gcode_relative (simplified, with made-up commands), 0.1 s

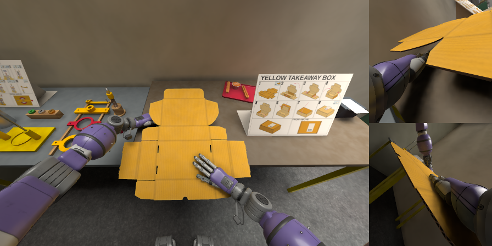R 356 -113 719, 59 31 -74, 40 69 61, 30, tips 56 104 74, 27 143 97, 4 153 102, -18 144 98. L 608 165 749, 17 -35 -92, -67 65 -37, 30, tips 56 -104 75, 27 -143 97, 4 -153 102, -17 -145 97. Base. Head -1 50. Camera 159 -1 1320, 65 -1 -76, -1 -100 0

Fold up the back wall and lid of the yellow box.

T1 G91 G1 X-3.3 Y0.2 Z-1.1 A0.1 B3.4 C0.1 S26.1
T2 G91 G1 X1.5 Y-5.0 Z1.9 A-0.4 B0.1 C-0.8 S29.1
